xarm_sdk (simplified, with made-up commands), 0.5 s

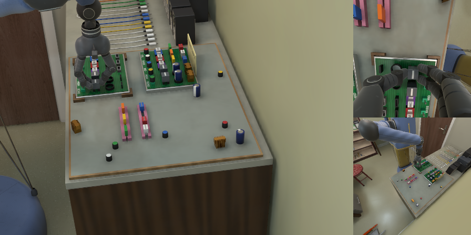R 585 -59 60, -3 -1 -100, -99 -15 3, 19, tips 0 -19 175, 15 22 177, -15 22 177. Base. Camera 877 -1715 1112, -1 81 -59, 100 0 -3
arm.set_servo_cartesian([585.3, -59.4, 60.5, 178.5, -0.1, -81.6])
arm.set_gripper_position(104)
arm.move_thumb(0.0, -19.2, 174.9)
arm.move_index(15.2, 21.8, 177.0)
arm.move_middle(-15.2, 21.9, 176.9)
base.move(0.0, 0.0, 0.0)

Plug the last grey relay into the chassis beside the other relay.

arm.set_servo_cartesian([584.6, -59.4, 60.1, 178.8, -0.2, -81.7])
arm.set_gripper_position(133)
arm.move_thumb(0.0, -22.8, 175.6)
arm.move_index(15.2, 25.0, 177.4)
arm.move_middle(-15.2, 25.0, 177.2)
base.move(-0.1, -0.1, 0.0)
